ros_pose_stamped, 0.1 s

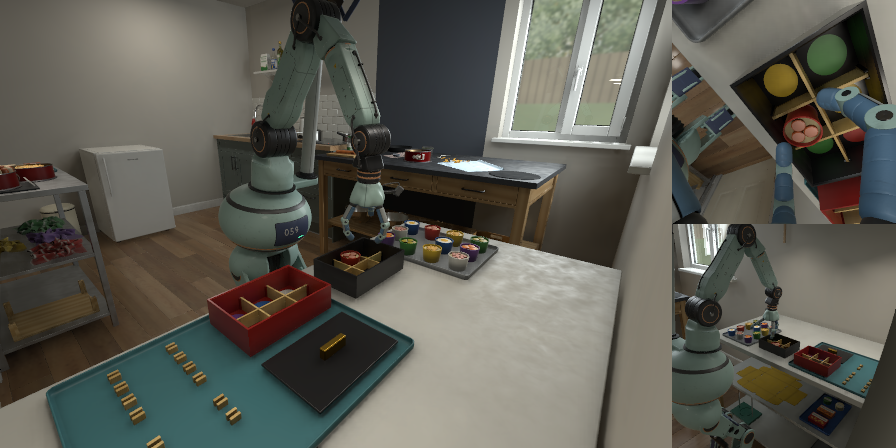R 376 -12 878, -6 6 -100, 50 -86 -8, 113, tips 0 -111 126, 36 21 146, -36 21 147. Base. Camera 882 -679 1194, -64 69 -33, 73 68 0
pose: {position: {x: 0.3760, y: -0.0116, z: 0.8783}, orientation: {x: -0.965, y: -0.258, z: 0.024, w: 0.035}}
gripper: {position: 0.1132}
thumb: {thumb_x: 0.0000, thumb_y: -0.1114, thumb_z: 0.1265}
index: {index_x: 0.0359, index_y: 0.0205, index_z: 0.1465}
middle: {middle_x: -0.0355, middle_y: 0.0205, middle_z: 0.1468}
base: {forward: 0.0000, left: 0.0000, turn_left: 0.000}

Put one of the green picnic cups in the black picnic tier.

pose: {position: {x: 0.3868, y: 0.0217, z: 0.8817}, orientation: {x: -0.990, y: -0.138, z: 0.015, w: 0.037}}
thumb: {thumb_x: 0.0000, thumb_y: -0.1115, thumb_z: 0.1264}
index: {index_x: 0.0360, index_y: 0.0205, index_z: 0.1464}
middle: {middle_x: -0.0355, middle_y: 0.0204, middle_z: 0.1469}
base: {forward: 0.0000, left: -0.0002, turn_left: 0.000}
